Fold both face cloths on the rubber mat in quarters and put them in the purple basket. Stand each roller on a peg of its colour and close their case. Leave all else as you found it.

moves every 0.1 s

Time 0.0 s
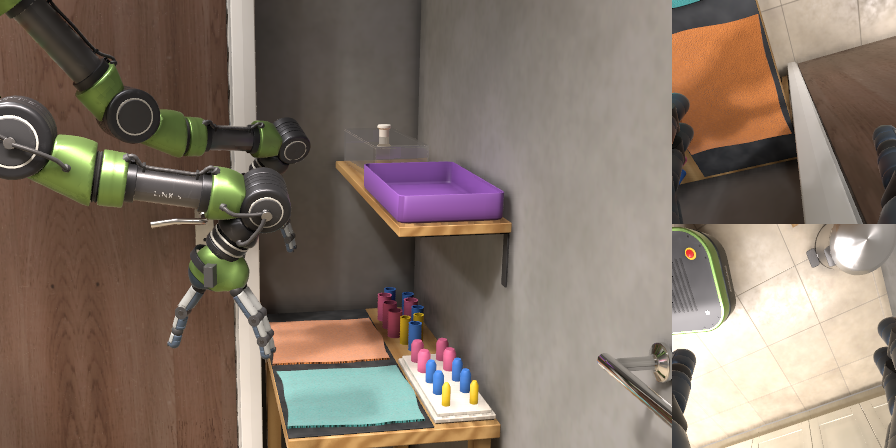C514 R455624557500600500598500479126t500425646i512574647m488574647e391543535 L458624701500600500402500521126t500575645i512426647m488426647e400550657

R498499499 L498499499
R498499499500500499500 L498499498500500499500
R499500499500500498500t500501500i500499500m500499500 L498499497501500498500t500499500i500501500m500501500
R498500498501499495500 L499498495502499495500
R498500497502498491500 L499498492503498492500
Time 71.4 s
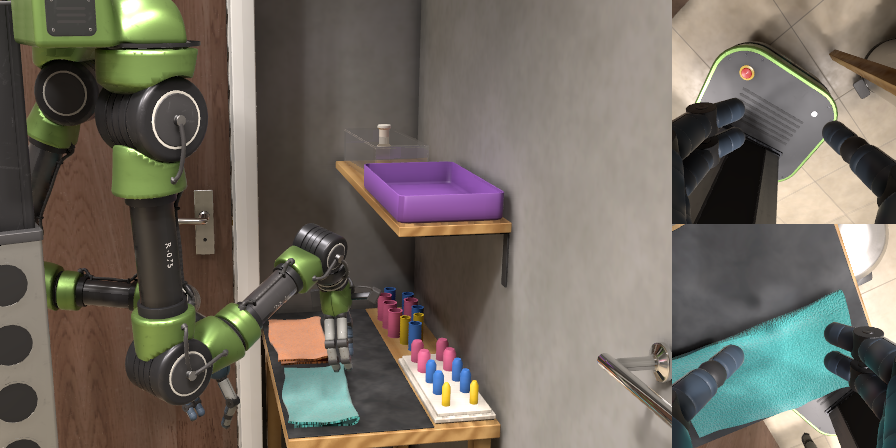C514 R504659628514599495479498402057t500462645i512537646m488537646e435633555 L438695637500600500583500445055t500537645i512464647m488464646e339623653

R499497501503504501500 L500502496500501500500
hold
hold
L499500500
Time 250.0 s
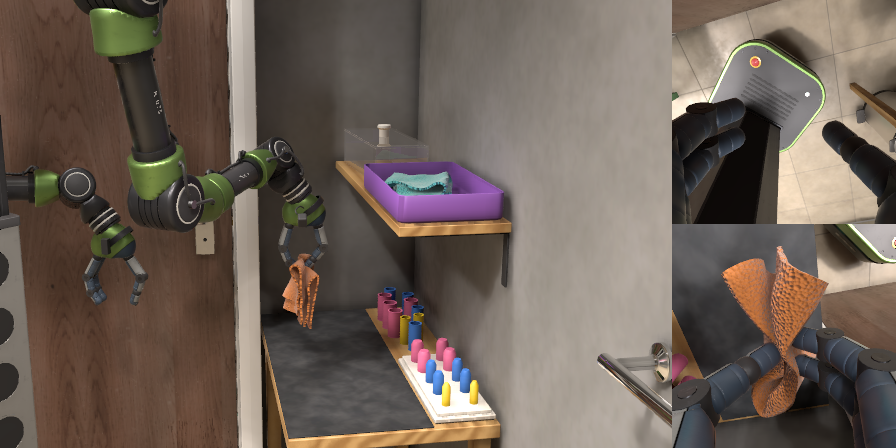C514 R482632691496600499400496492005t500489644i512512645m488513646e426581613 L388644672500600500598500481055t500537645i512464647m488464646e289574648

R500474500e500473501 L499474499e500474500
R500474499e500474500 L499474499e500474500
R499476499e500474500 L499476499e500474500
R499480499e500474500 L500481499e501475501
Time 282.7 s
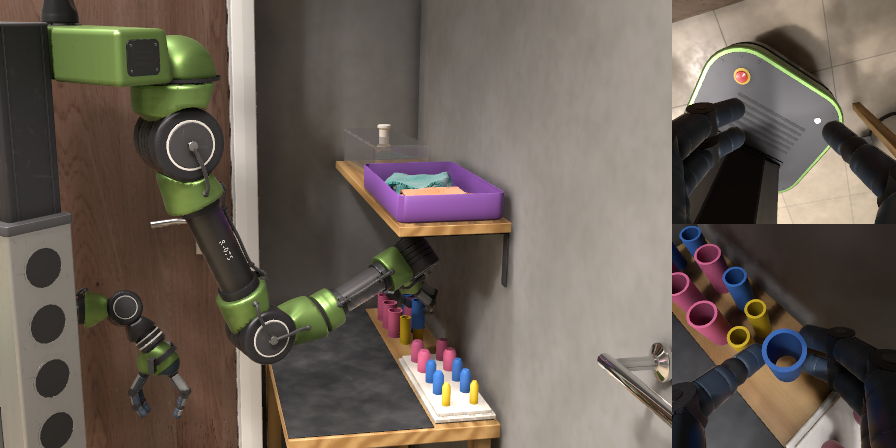C514 R544657696541571558584497445022t500480645i512519646m488520646e464641614 L406710676500600500598500481055t500537645i512464647m488464646e308638652

R504486474502521500500
R505491470502521500500
R507494467501521500500
R510496464500521499500
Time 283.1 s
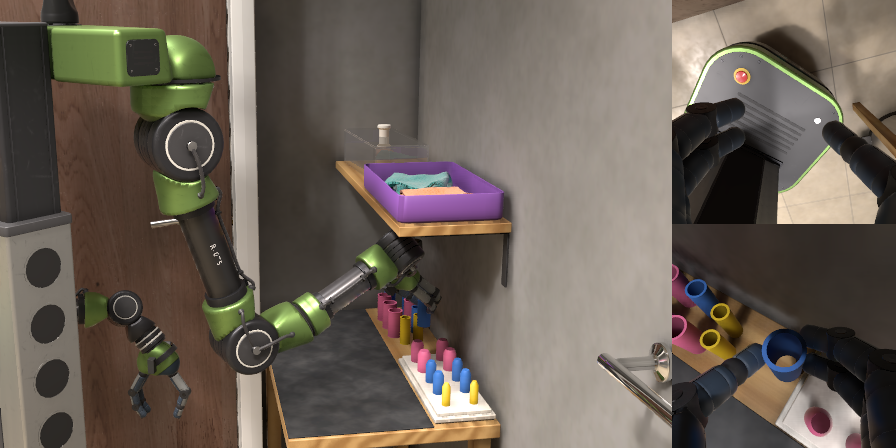C514 R547653686553570547568498426022t500480645i512519646m488520646e457644609 L406710676500600500598500481055t500537645i512464647m488464646e308638652

R512497462500521499500
R513498461500521499500
R513498461500521500500
R513499461500521500500
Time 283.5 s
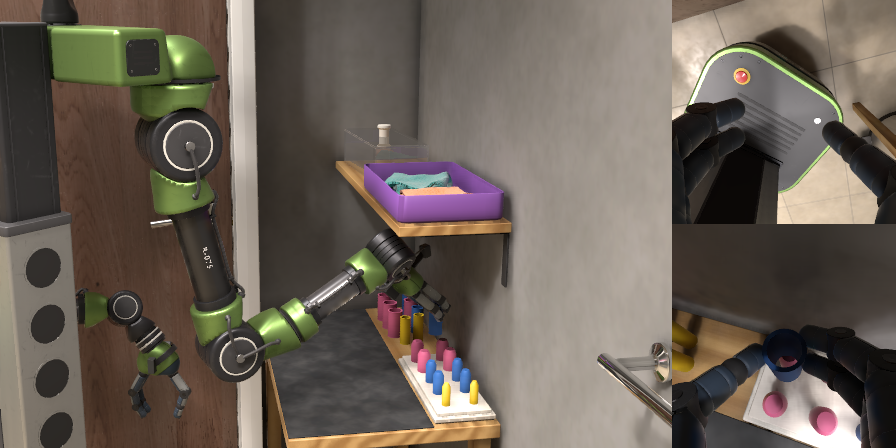C514 R551652673564570533547498412022t500480645i512519646m488520646e452646605 L406710676500600500598500481055t500537645i512464647m488464646e308638652

R513500461500522501500
R512501461500522500500
R512502463500521500500
R510503467499518499500
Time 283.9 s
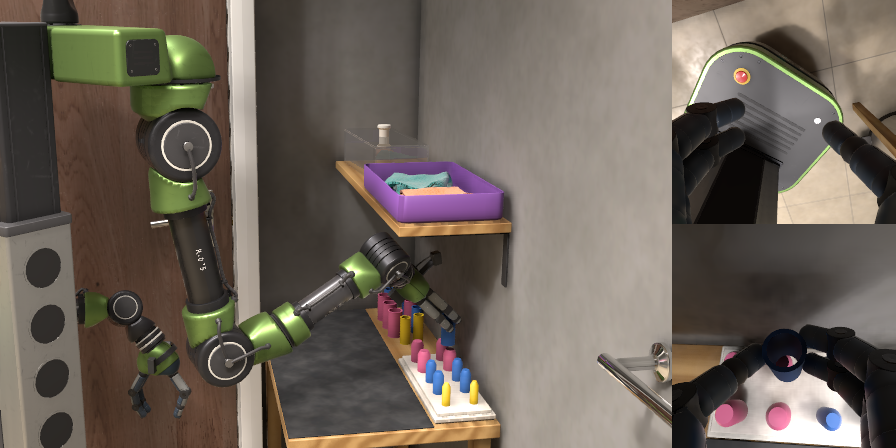C514 R556653659569570516524498403022t500480645i512519646m488520646e448647603 L406710676500600500598500481055t500537645i512464647m488464646e308638652

R509503472499515499500
R506502480499511499500
R504501487500507499500
R501500493500504500500
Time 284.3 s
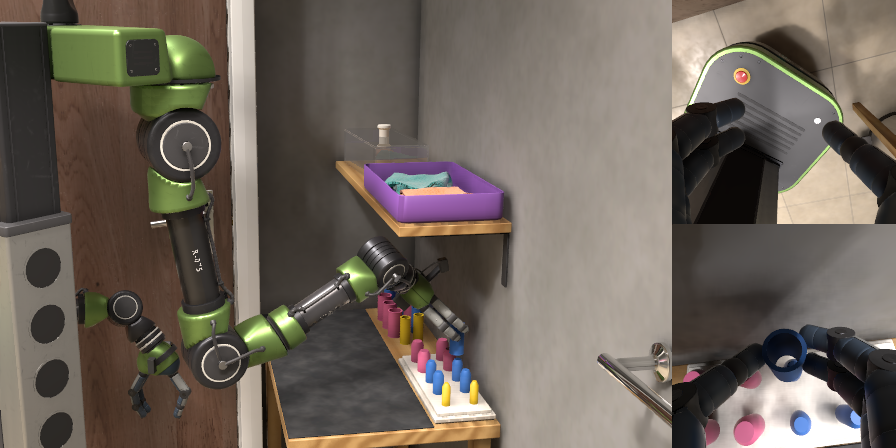C514 R559654651571570505509498400022t500480645i512519646m488520646e446647602 L406710676500600500598500481055t500537645i512464647m488464646e308638652

hold
hold
hold
R500501500
R500504499
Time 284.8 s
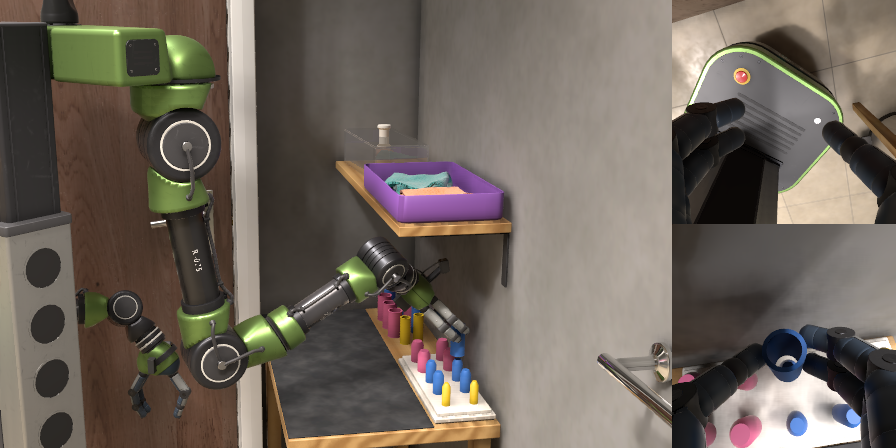C514 R559654651571570504508498400022t500480645i512519646m488520646e446647602 L406710676500600500598500481055t500537645i512464647m488464646e308638652

R500508499
R499512499500500501500
R499515499
R499516499
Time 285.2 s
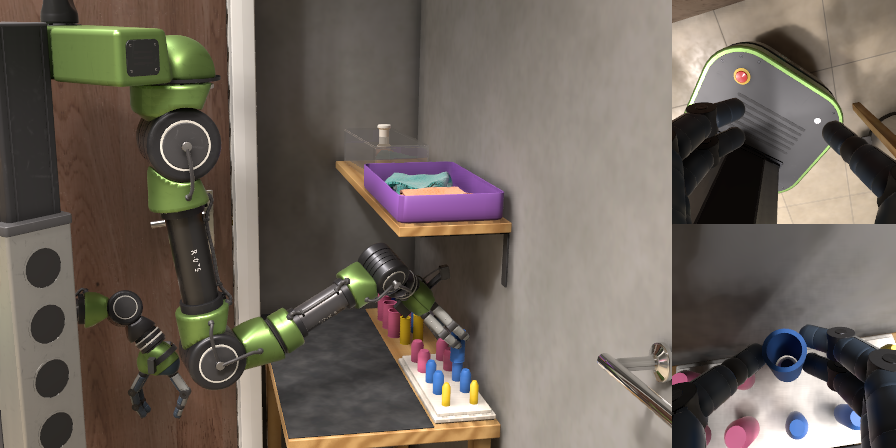C514 R559658650571571504508498400022t500480645i512519646m488520646e445647602 L406710676500600500598500481055t500537645i512464647m488464646e308638652

R499516499
R499516500
R499515500
R499514500
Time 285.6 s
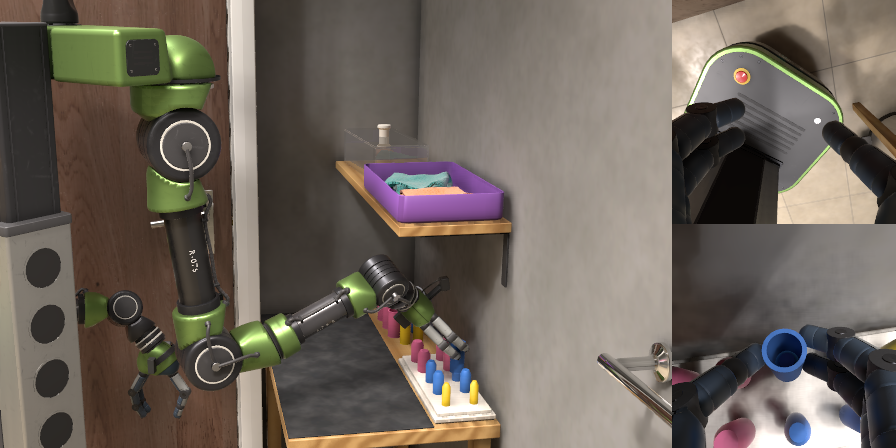C514 R559664651571571504508498400022t500480645i512519646m488520646e443647601 L406710676500600500598500481055t500537645i512464647m488464646e308638652

R499510499
R499506499
R500503500
hold
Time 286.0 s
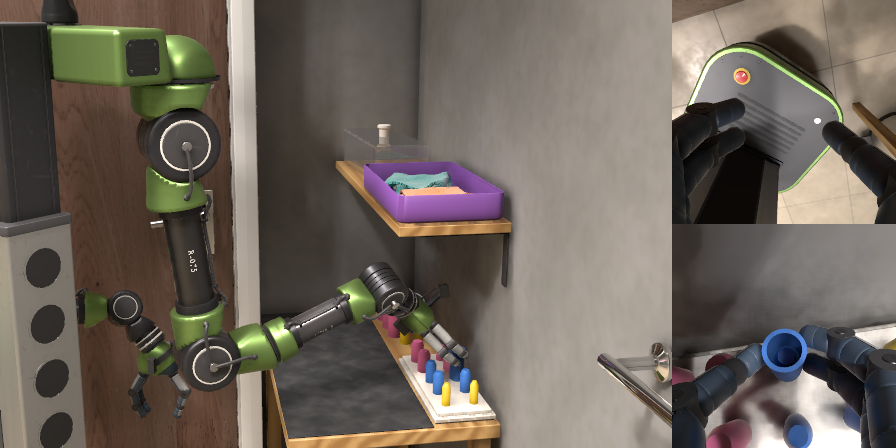C514 R559667650571571504508498400022t500480645i512519646m488520646e443647601 L406710676500600500598500481055t500537645i512464647m488464646e308638652

hold
R499499499
R499499499
hold
Rt500503499i500497499m500496499
Rt500499500i500499500m500499500
Rt500498500i500502500m500502500
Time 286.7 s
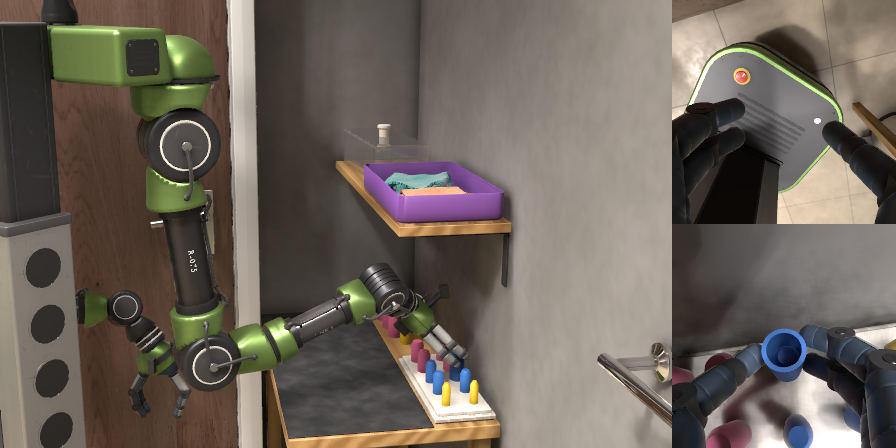C514 R559667650571571504508498400024t500478645i512519646m488520646e443647601 L406710676500600500598500481055t500537645i512464647m488464646e308638652

Rt500498500i500503500m500503500
Rt500497500i500504500m500504500
hold
Ri500503500m500503500
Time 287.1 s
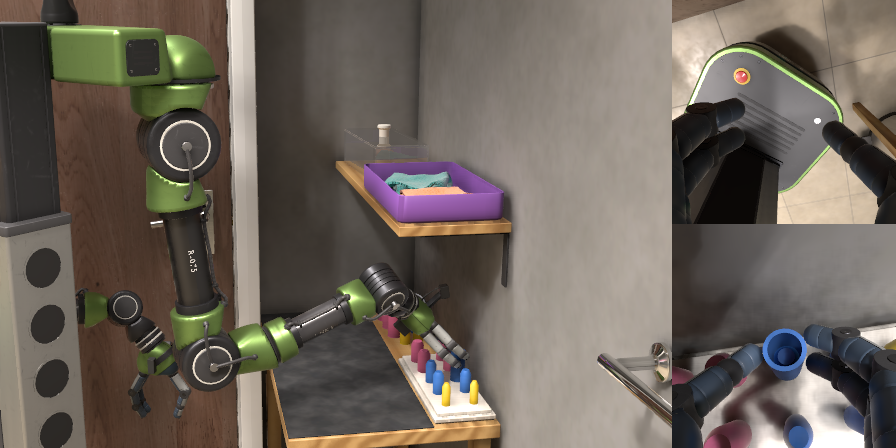C514 R559667650571571504508498400031t500475645i512523646m488524647e443647601 L406710676500600500598500481055t500537645i512464647m488464646e308638652

hold
Rt500499500i500502500
Rt500499501
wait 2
R499497500
R499494500
R499488500
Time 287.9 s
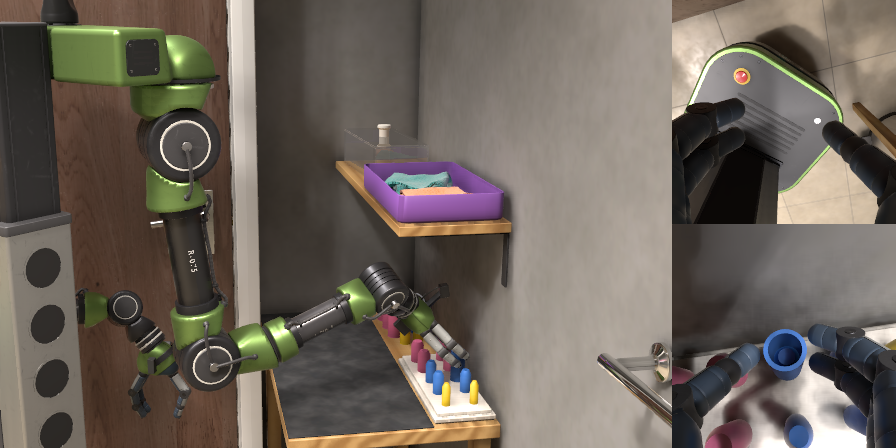C514 R559666651571571504508498400034t500474646i512525646m488525647e443647601 L406710676500600500598500481055t500537645i512464647m488464646e308638652

R499482500
R498477504501498500500
R496475510501495499500
R492479520502491498500
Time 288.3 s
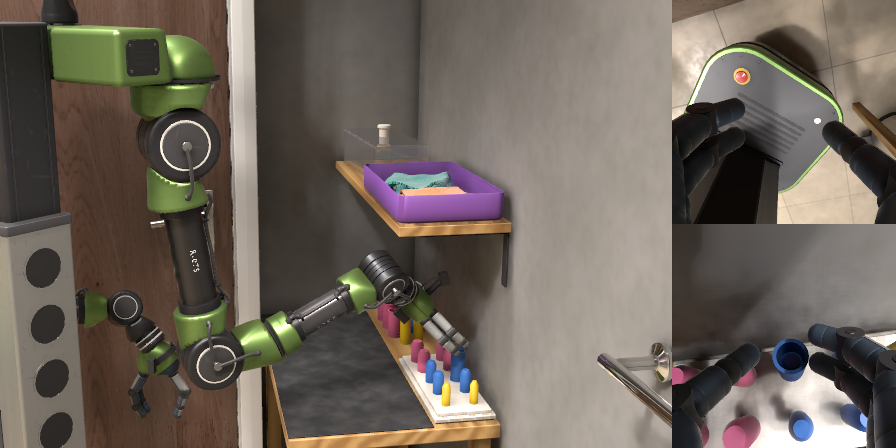C514 R558660652571571506510498400034t500474646i512525646m488525647e444647601 L406710676500600500598500481055t500537645i512464647m488464646e308638652

R489484529502487498500
R486490535502484498500
R486494537502483498500
R485498538502483498500
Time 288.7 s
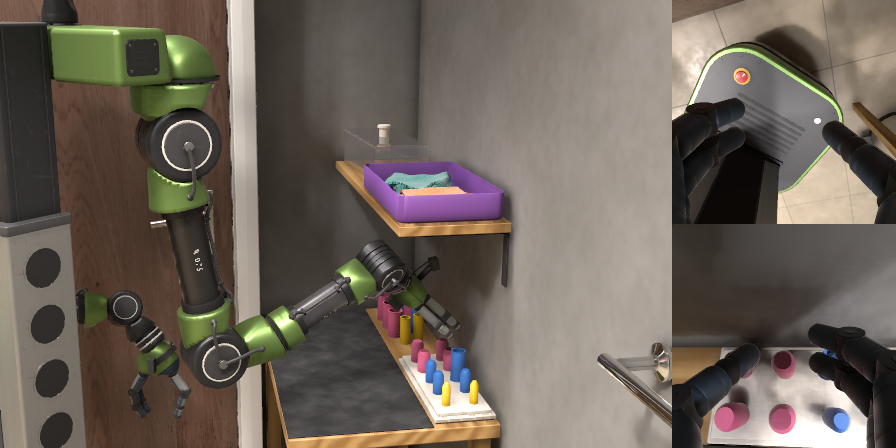C514 R554655663570569519526500404034t500474646i512525646m488525647e446647603 L406710676500600500598500481055t500537645i512464647m488464646e308638652

R486500538502483499500
R486501538502483499500
R486500538502483498500
R485501538502483498500
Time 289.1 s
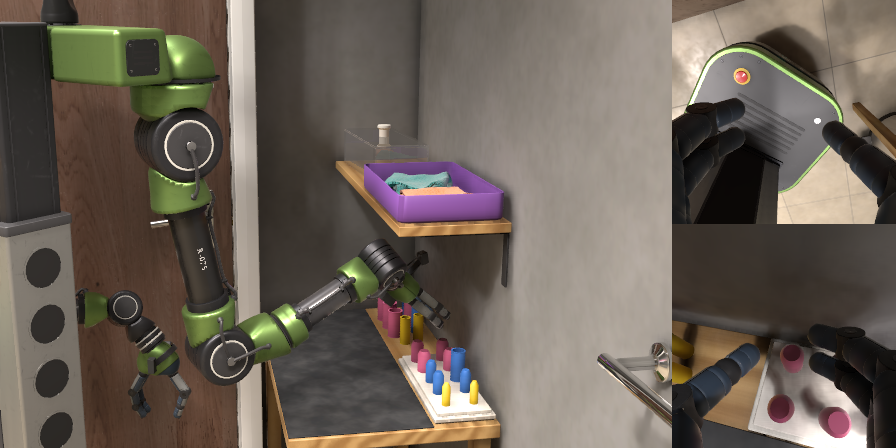C514 R550656677566567534545501411034t500474646i512525646m488525647e448646605 L406710676500600500598500481055t500537645i512464647m488464646e308638652

R485501538502483497500
R486502538502483497500
R486502539502483497500
R486503538503483497500
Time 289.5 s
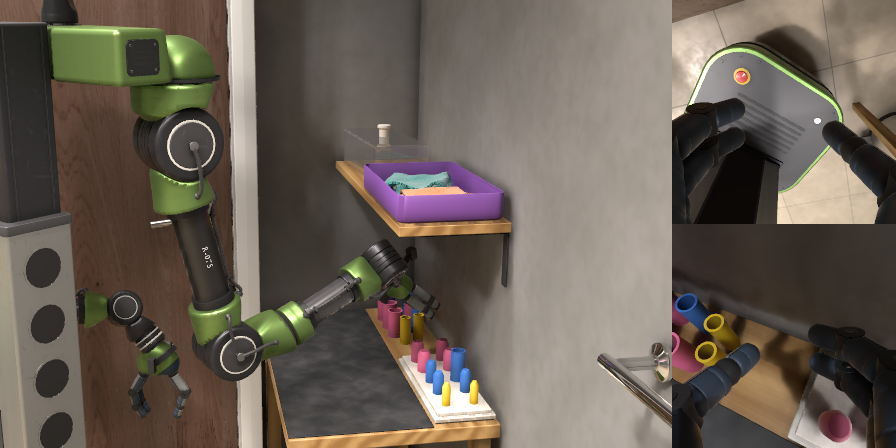C514 R545657691560564548562501421034t500474646i512525646m488525647e451646608 L406710676500600500598500481055t500537645i512464647m488464646e308638652

R486503538503484497500
R486505536503484497500
R487508534502485497500
R489513529502487498500
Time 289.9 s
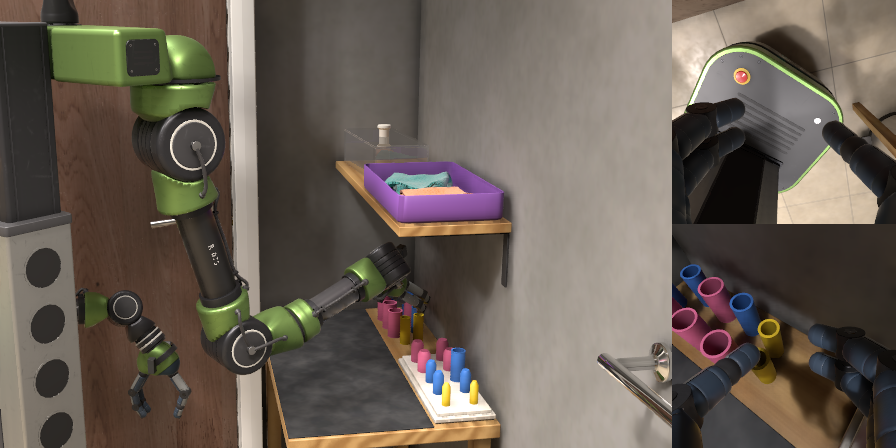C514 R541658704552560560575500434034t500474646i512525646m488525647e455644611 L406710676500600500598500481055t500537645i512464647m488464646e308638652

R491518523502490499500
R495521514501494500500
R497523506
R498522501
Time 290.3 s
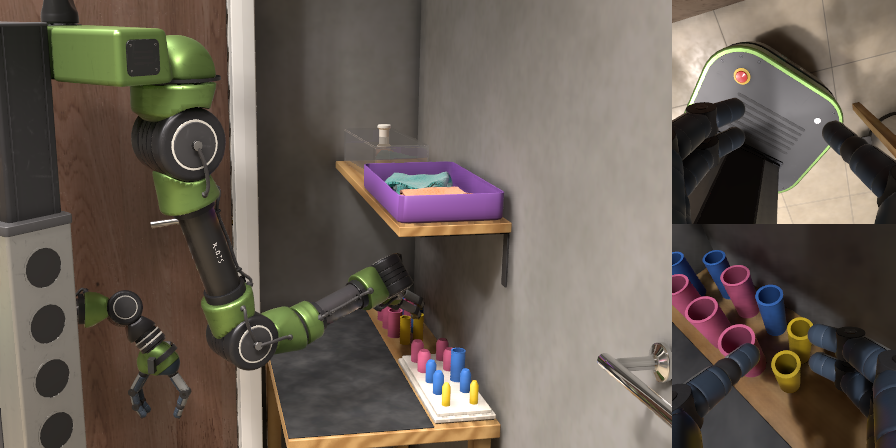C514 R538665711547559565581500441034t500474646i512525646m488525647e457644614 L406710676500600500598500481055t500537645i512464647m488464646e308638652

R499519499
R499515499
R499512499
R499508499
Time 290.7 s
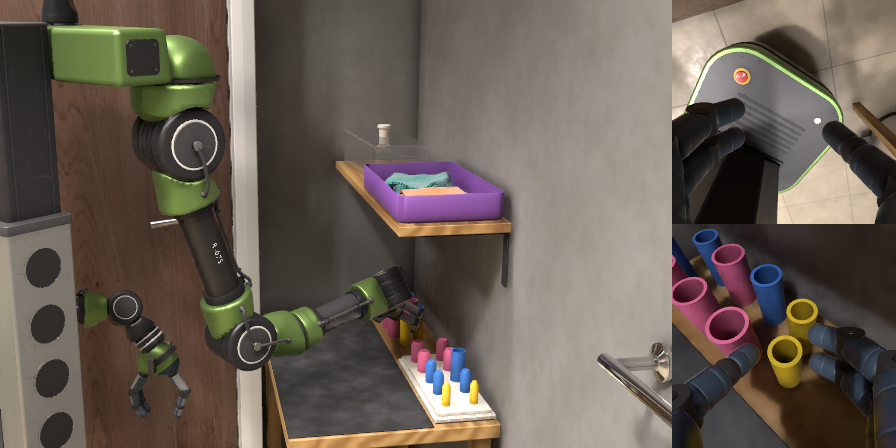C514 R538671710547559566581500441034t500474646i512525646m488525647e456644613 L406710676500600500598500481055t500537645i512464647m488464646e308638652

R499505499
hold
R500500500
hold
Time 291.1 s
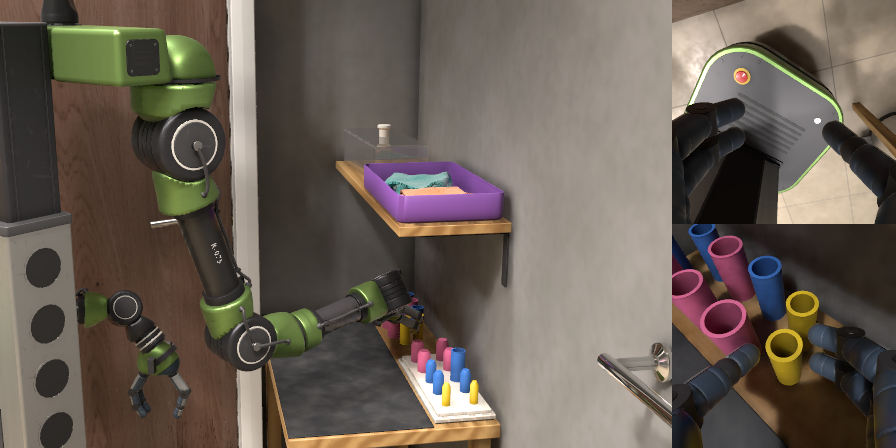C514 R538673710547559565581500441034t500474646i512525646m488525647e456644613 L406710676500600500598500481055t500537645i512464647m488464646e308638652

Rt500506500i500495500m500495500
hold
Rt500506500i500495500m500495500
Rt500506500i500495500m500495500
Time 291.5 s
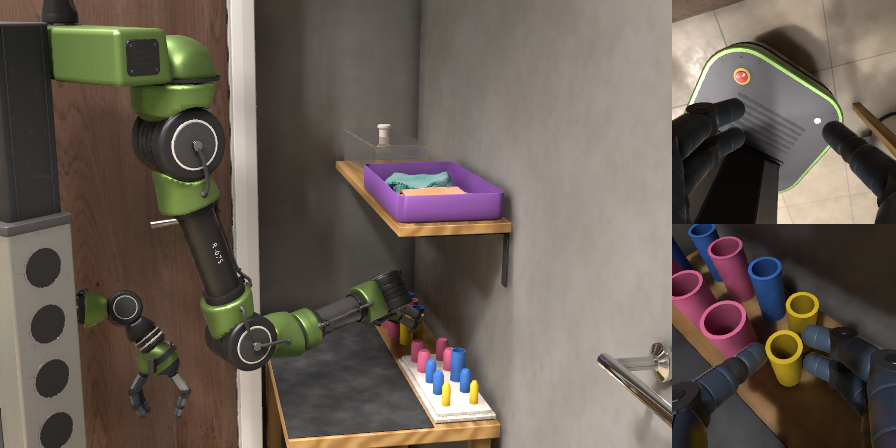C514 R538673711547559565581500441023t500480646i512520646m488520647e456644613 L406710676500600500598500481055t500537645i512464647m488464646e308638652

Rt500506500i500495500m500495500
Rt500506500i500495500m500495500
Rt500502499i500499500m500499500
R499500499t500505498i500498499m500496499
